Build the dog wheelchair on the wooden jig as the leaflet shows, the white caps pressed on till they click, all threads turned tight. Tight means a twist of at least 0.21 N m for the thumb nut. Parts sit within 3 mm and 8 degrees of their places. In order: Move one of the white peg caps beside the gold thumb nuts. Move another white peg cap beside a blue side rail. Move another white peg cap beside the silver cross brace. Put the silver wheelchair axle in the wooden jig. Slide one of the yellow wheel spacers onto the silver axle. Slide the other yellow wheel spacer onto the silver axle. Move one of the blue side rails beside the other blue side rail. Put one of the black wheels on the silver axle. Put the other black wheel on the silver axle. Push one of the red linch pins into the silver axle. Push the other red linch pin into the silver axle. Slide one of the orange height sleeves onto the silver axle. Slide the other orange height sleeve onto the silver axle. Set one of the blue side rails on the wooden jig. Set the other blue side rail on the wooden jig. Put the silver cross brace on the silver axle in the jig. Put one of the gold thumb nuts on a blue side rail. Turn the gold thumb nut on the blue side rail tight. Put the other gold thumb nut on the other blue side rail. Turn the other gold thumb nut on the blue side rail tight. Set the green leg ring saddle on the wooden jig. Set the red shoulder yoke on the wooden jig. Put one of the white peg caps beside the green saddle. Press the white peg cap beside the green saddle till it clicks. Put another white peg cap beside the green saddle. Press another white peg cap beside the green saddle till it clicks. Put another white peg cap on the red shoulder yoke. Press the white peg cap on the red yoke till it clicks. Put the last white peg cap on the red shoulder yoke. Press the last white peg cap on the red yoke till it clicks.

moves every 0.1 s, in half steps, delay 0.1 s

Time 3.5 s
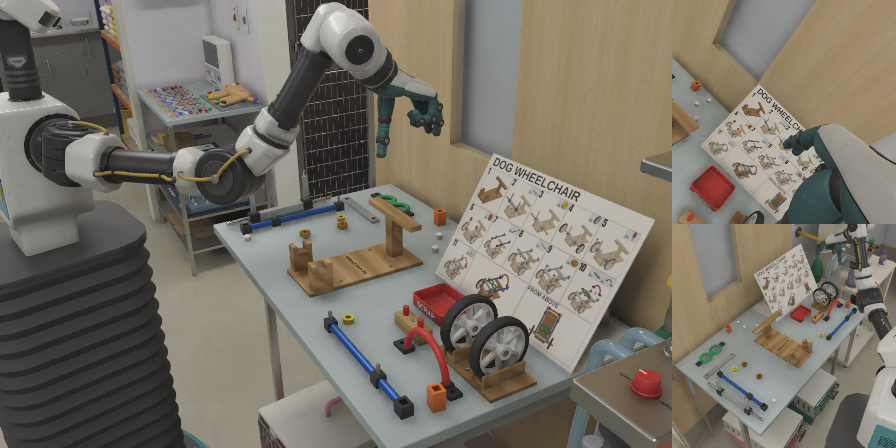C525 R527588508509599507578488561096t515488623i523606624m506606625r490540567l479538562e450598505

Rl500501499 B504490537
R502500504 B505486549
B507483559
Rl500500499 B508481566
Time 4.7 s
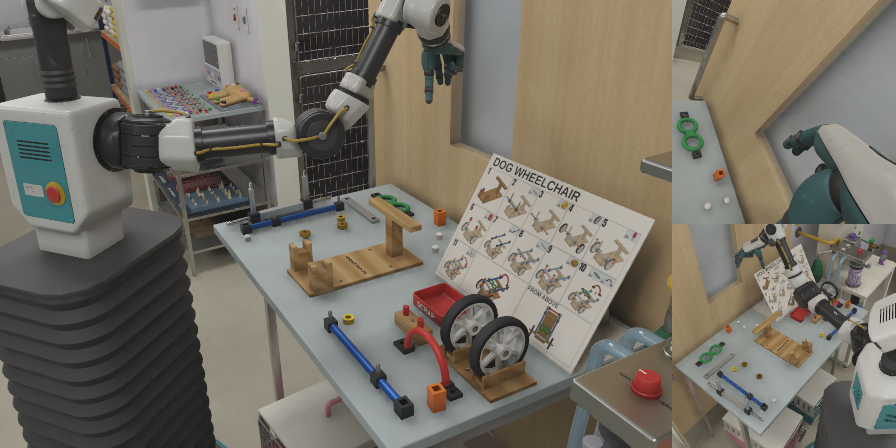C525 R552589601504599511538488592096t515488623i523606624m506606625r490540566l478539560e486598560

B503493524
B501497510
hold
hold
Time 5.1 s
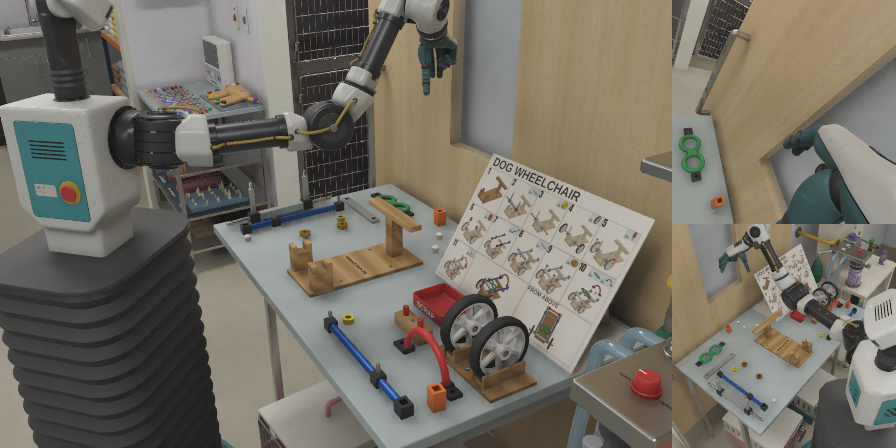C525 R551589616503599511531488594096t515488623i523606624m506606625r490540566l478539560e490598570

hold
hold
hold
hold
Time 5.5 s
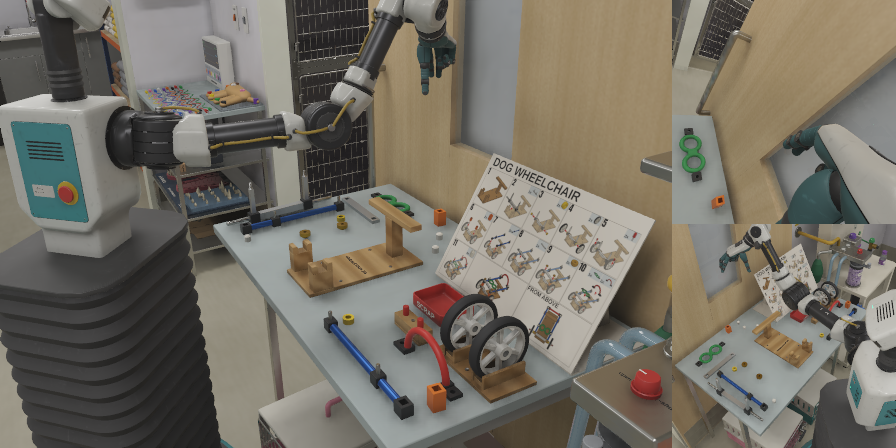C525 R551588616504599511531488594096t515488623i523606624m506606625r490540566l478539560e489598570

hold
hold
hold
hold
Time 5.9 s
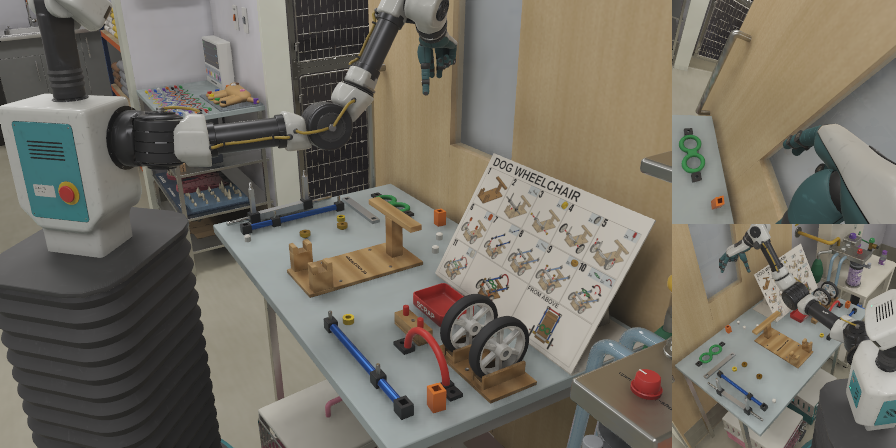C525 R551589616503599511531488594096t515488623i523606624m506606625r490540566l478539560e489598570

R502522499496498500500t500504501i501494501m500495500
R507548501490498502500t500512501i501485501m500488500
R515580504484502503500t500511501i500486501m500488500
R520598504481508502500t500513500i500488500m500488500
